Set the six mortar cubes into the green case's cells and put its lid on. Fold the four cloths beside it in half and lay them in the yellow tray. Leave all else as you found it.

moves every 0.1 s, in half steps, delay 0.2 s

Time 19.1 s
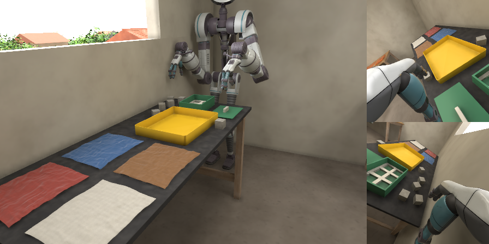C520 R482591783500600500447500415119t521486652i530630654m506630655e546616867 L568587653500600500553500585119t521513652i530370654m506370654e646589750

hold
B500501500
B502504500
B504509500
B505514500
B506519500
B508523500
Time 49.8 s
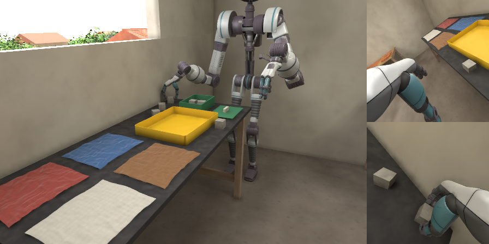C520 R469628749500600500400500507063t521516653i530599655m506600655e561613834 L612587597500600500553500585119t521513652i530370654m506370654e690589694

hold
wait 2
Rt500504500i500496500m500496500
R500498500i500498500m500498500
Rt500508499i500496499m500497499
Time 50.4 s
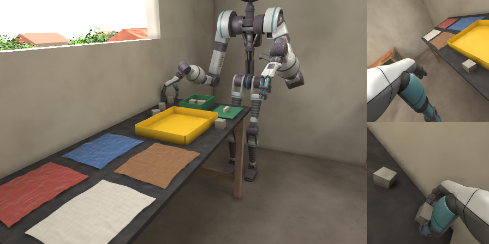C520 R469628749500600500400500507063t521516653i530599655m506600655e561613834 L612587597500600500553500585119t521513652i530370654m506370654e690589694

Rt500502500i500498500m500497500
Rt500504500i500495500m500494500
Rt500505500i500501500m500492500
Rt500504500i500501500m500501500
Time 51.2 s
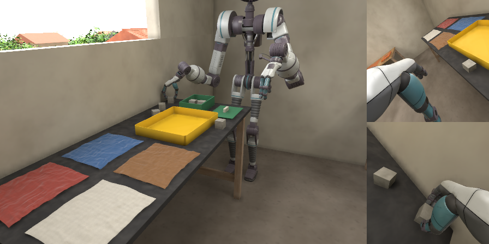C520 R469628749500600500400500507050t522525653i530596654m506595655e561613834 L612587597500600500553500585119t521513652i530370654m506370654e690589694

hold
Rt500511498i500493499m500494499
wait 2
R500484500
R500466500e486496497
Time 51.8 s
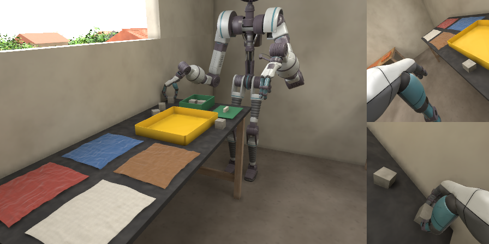C520 R469628749500600500400500507046t522526653i530592654m505591655e561613834 L612587597500600500553500585119t521513652i530370654m506370654e690589694

R500444500e477494491
R500430500e473494482
R502426500e472494478
R504426499e470494478
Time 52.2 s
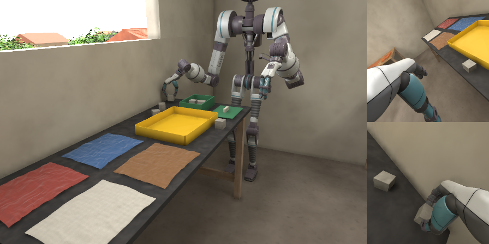C520 R469622749500600500400500507046t522526653i530592654m505591655e559613833 L611587597500600500553500585119t521513652i530370654m506370654e690589694

R511440494500492500500
R522458490500484500500
R537476487500478500500
R548490483500472498500
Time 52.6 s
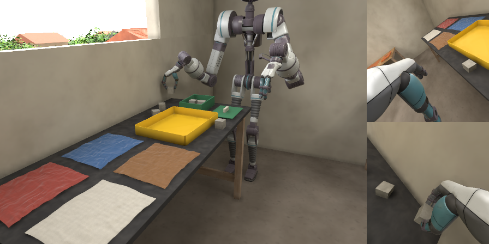C520 R469608749500600500400500506046t522526653i530592654m505591655e553611829 L611587597500600500553500585119t521513652i530370654m506370654e690589694

R553500482500468498500
R551500481500468500500
R551498481500468500500e504498533
R551498479498466500500e502498531
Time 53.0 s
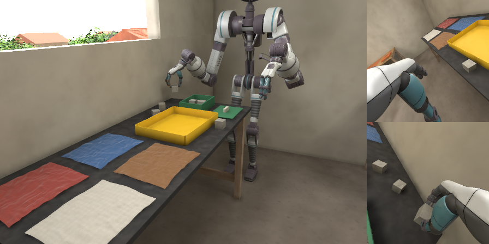C520 R479604745500600500401500485046t522526653i530592654m505591655e554612833 L612587597500600500553500585119t521513652i530370654m506370654e690589694

R551498481498466498500e502498529
R553502482500468498500e503498525
R551496479498468500500e500496522
R553500482498468498500
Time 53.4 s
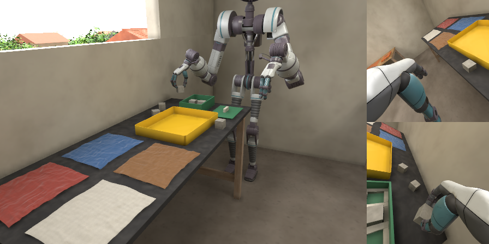C520 R490605741500600500408500462046t522526653i530592654m505591655e555611840 L611587598500600500553500585119t521513652i530370654m506370654e690589694

R553500482500468498500
R551496479500468500500
R551498479498468500500
R551500481498468498500
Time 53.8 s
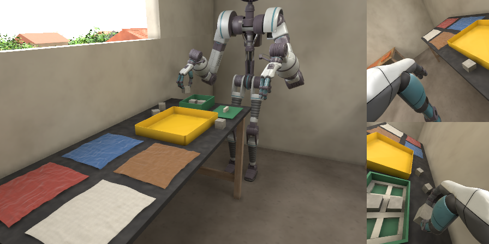C520 R501604736500600500419500441046t522526653i530592654m505591655e555610844 L612587597500600500553500585119t521513652i530370654m506370654e690589694

R551500481500466498500
R551498481500468498500
R547504481498470498500
R542512482498472498500
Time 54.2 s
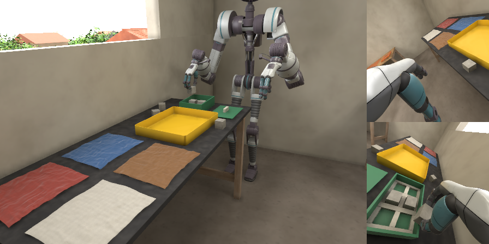C520 R512604732499600500436500423046t522526653i530592654m505591655e553609847 L612587597500600500553500585119t521513652i530370654m506370654e690589694

R529530489498480500500
R517546495500490500500
R506554499
R502550498
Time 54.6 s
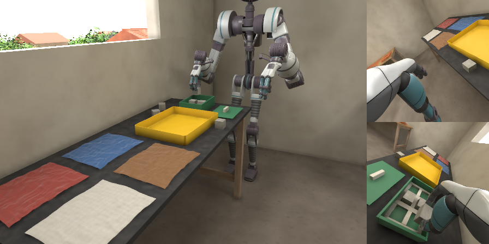C520 R521608728500600500452500412046t522526653i530592654m505591655e552608850 L612587597500600500553500585119t521513652i530370654m506370654e690589694

R500538498
R500526500498500500500
hold
R500502502
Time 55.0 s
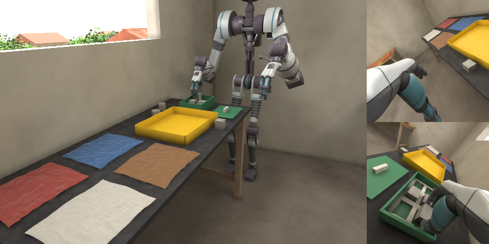C520 R522618728500600500453500412046t522526653i530592654m505591655e556608854 L611587597500600500553500585119t521513652i530370654m506370654e690589694

hold
hold
hold
R500500498502496502500
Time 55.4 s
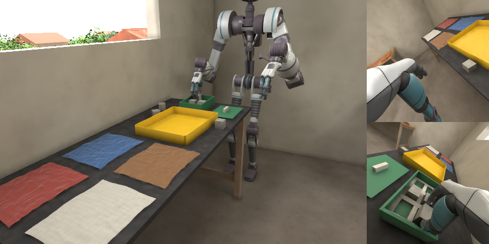C520 R522620728500600499453500412046t522526653i530592654m505591655e557608855 L612587597500600500553500585119t521513652i530370654m506370654e690589694

R500504498503494505500
R500504498503494505500
R500504500
R500504500
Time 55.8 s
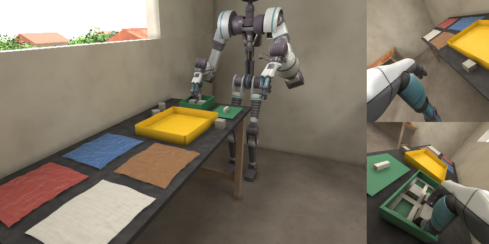C520 R522621728498600501456500410046t522526653i530592654m505591655e555608855 L612587597500600500553500585119t521513652i530370654m506370654e690589694

R500506500
R500506500
R500504500
hold
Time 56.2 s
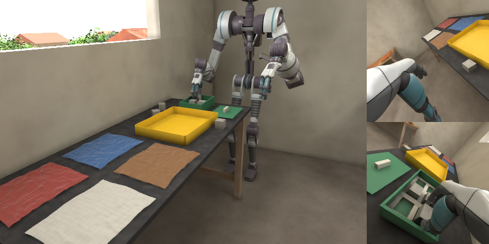C520 R522622728497600501457500410046t522526653i530592654m505591655e555608856 L612587597500600500553500585119t521513652i530370654m506370654e690589694

hold
hold
R500500500
hold
R500500500t500508499i499496500m501496499
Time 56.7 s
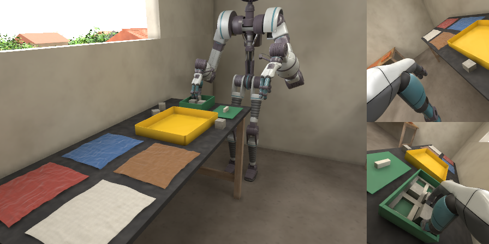C520 R522623728497600501457500410046t522526653i530592654m505591655e555608856 L612587597500600500553500585119t521513652i530370654m506370654e690589694

Rt500503500i500498500m500499500
R500500498t500499500i501500500m500501500
R498498498i500501500
R498498498t500501500i500499500m500499500
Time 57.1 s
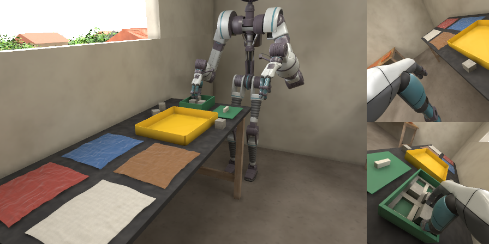C520 R522623728497600501457500410047t522525653i530593655m505592655e555608856 L611587597500600500553500585119t521513652i530370654m506370654e690589694

R498496498t500499500i500501500m500501500
R498494498t500498500i500502500
R500486498t500494500i500506500m500505500
R500480500t500498500i500501500m500501500
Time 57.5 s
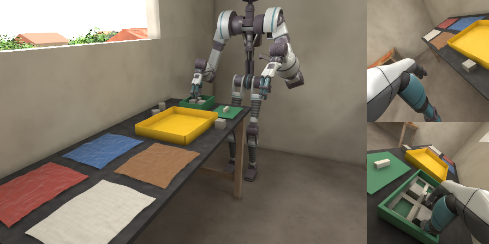C520 R521622727497600501457500410048t521525653i530593655m505593655e555608855 L612587597500600500553500585119t521513652i530370654m506370654e690589694

R500476500t500496500i500503500m500503500
R500476500t500494500i500505500m500505500
R500484500t500493500m500506500
hold
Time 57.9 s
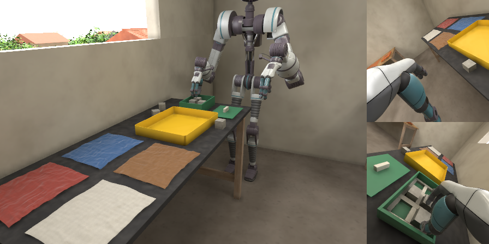C520 R521618727497600501457500410055t521521653i530597655m505596655e554608854 L612587597500600500553500585119t521513652i530370654m506370654e690589694

hold
hold
R489492496500508500500t500501500i500499500
R476484489498516500500t501500500i499500500
R457480481498522500500t501500500
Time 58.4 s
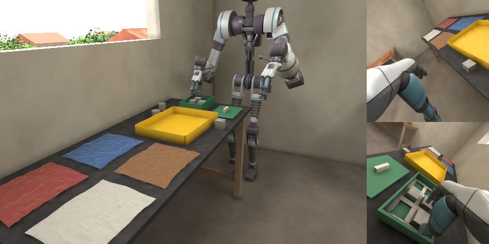C520 R521617727497600501457500410066t521515653i530601655m505601655e553608853 L612587597500600500553500585119t521513652i530370654m506370654e690589694

R441484476500528500500t500499500
R430490472500530500500
R428498472500530500500
R426500471500532500500
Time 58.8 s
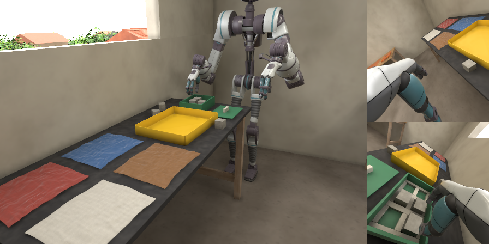C520 R513613724498600501443499418066t522515653i529601655m505601655e552610845 L612587597500600500553500585119t521513652i530370654m506370654e690589694

R428500472500532502500
R428500472500530502500
R426500471500530502500
R426500471500532502500
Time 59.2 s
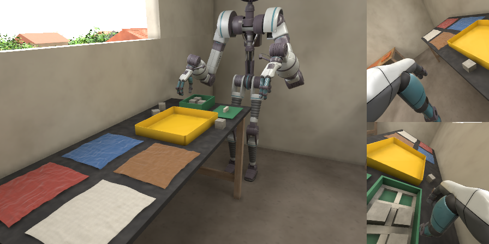C520 R497613718499600501426500433066t522515653i529601655m505601655e551611832 L612587597500600500553500585119t521513652i530370654m506370654e690589694

R426500471500532502500
R426500471498532500500
R426500471498530500500
R428500472500530502500
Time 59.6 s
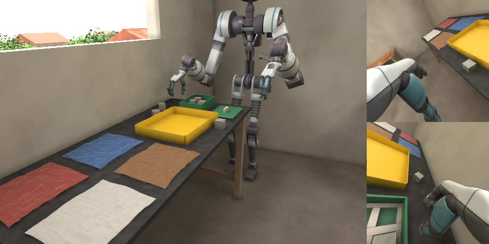C520 R484613713499600501414500449066t522515653i529601655m505601655e548610818 L612587597500600500553500585119t521513652i530370654m506370654e690589694

R428502472500530502500
R430504472500530502500
R436512473500528502500
R455530481500520502500
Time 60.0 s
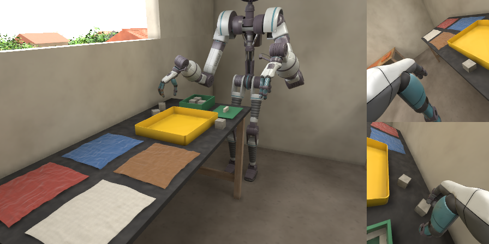C520 R466613706501600500404500473067t522515653i529601655m505601655e543606804 L612587597500600500553500585119t521513652i530370654m506370654e690589694

R473548491500512502500e485494503
R488556498e488502522
R494552501e500506520
R500544500
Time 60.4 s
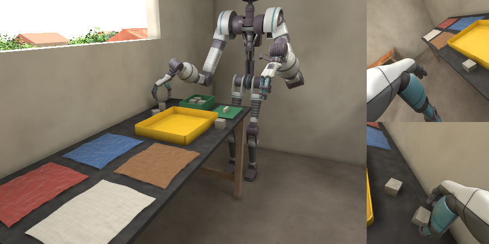C520 R456617702501600500401501487067t522515653i529601655m505601655e540603797 L611587597500600500553500585119t521513652i530370654m506370654e690589694

R500528498
R502514500
hold
hold
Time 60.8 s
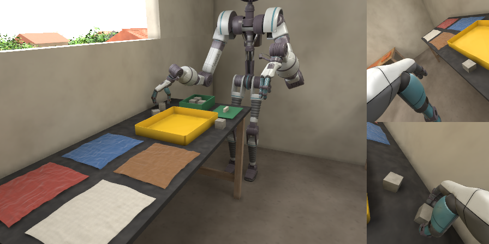C520 R455628702500600500401500488067t522515653i529601655m505601655e541604800 L611587597500600500553500585119t521513652i530370654m506370654e690589694

R500500500
Rt500502500i500498500m500498499
R500502498t500505500i500495500m500495499
R500502500t500507500i500494500m500493500
